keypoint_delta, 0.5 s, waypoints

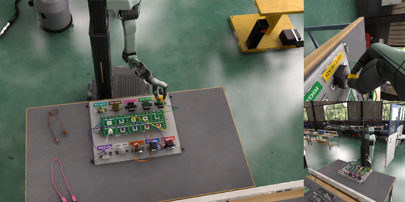R 215 1894 1061, 14 69 -71, 98 1 20, 3, tips 20 41 148, 22 72 150, 8 54 76, -14 51 68. Base. Camera 2754, 7 87 48, 100 -8 0

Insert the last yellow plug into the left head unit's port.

R497514496503501502495501500t503534485i507463482m500499500r500499501 B500500500
